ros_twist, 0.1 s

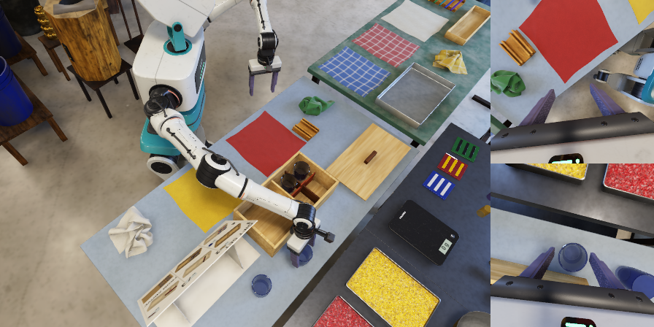R 588 -574 73, 17 -11 -98, -56 -83 0, 88. L 387 121 164, 0 -1 -100, -94 -34 0, 88. Base. Camera 374 -951 1211, -2 54 -84, 100 9 4

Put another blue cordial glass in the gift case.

right_twist: {linear: {x: 0.000, y: 0.000, z: 0.000}, angular: {x: 0.00, y: 0.00, z: 0.00}}
right_gripper: {position: 0.088}
left_twist: {linear: {x: 0.000, y: 0.000, z: 0.000}, angular: {x: 0.00, y: 0.00, z: 0.00}}
left_gripper: {position: 0.088}
cmd_vel: {linear: {x: 0.000, y: 0.000}, angular: {z: 0.00}}
